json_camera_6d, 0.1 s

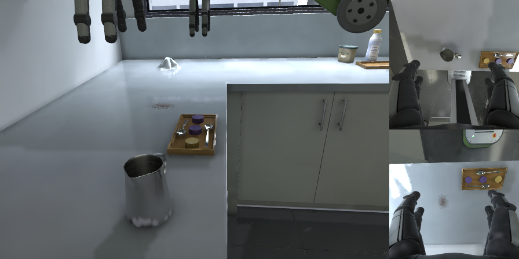R 19 -316 872, 3 91 42, -11 42 -90, 126, tips 18 -74 147, 18 74 147, -18 74 147, -18 -74 147. L -121 -158 429, 3 91 42, 10 -42 90, 126, tips 18 74 147, 18 -74 147, -18 -74 147, -18 74 147. Camera 1221, -3 -91 -42
{"right": {"position": [0.019, -0.316, 0.872], "rotation": [0.994, 0.015, -0.109, -0.105, 0.422, -0.900], "gripper": 0.126, "thumb": [0.018, -0.074, 0.147], "index": [0.018, 0.074, 0.147], "middle": [-0.018, 0.074, 0.147], "ring": [-0.018, -0.074, 0.147]}, "left": {"position": [-0.121, -0.158, 0.429], "rotation": [-0.994, -0.013, 0.109, 0.104, -0.423, 0.900], "gripper": 0.126, "thumb": [0.018, 0.074, 0.147], "index": [0.018, -0.074, 0.147], "middle": [-0.018, -0.074, 0.147], "ring": [-0.018, 0.074, 0.147]}}

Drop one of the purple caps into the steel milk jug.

{"right": {"position": [0.018, -0.306, 0.873], "rotation": [0.990, 0.051, -0.130, -0.139, 0.432, -0.891], "gripper": 0.112, "thumb": [0.018, -0.062, 0.147], "index": [0.018, 0.063, 0.147], "middle": [-0.018, 0.063, 0.147], "ring": [-0.018, -0.063, 0.147]}, "left": {"position": [-0.124, -0.167, 0.426], "rotation": [-0.994, -0.029, 0.101, 0.104, -0.428, 0.898], "gripper": 0.126, "thumb": [0.018, 0.074, 0.147], "index": [0.018, -0.074, 0.147], "middle": [-0.018, -0.074, 0.147], "ring": [-0.018, 0.074, 0.147]}}
